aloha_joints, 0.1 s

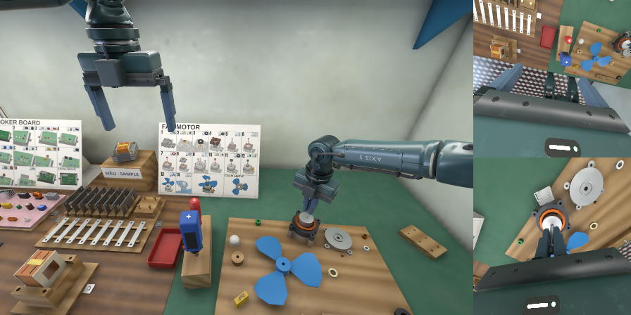R joints 96 30 -115 74 -79 71 81, 554 -194 131, 0 -1 -100, -63 -77 1, 7. L joints 137 36 -116 87 126 -97 44, 459 205 440, 0 0 -100, 0 -100 0, 110. Torso joints 440. Base. Camera 119 4 588, 84 4 -54, 5 -100 0
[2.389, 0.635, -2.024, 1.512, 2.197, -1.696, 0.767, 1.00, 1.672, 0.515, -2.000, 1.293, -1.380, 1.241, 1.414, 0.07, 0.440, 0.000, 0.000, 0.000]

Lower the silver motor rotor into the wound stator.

[2.389, 0.636, -2.024, 1.513, 2.197, -1.696, 0.767, 1.00, 1.671, 0.516, -1.999, 1.293, -1.380, 1.240, 1.414, 0.00, 0.440, 0.000, 0.000, 0.000]
